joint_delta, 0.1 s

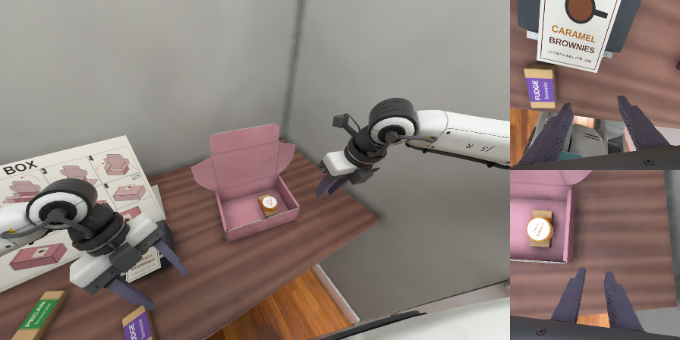R joints 95 72 -92 126 -98 81 -128, 420 -293 152, 24 3 -97, 4 -100 -2, 30. L joints 63 56 -72 125 -84 87 105, 297 153 90, -26 -27 -93, 63 -77 5, 71. Torso joints 366. Base. Head -13 43. Camera 151 -19 540, 71 -16 -68, -22 -97 0

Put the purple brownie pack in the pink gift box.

R500500500500499500500500 L486575487535510532368500 B500500500
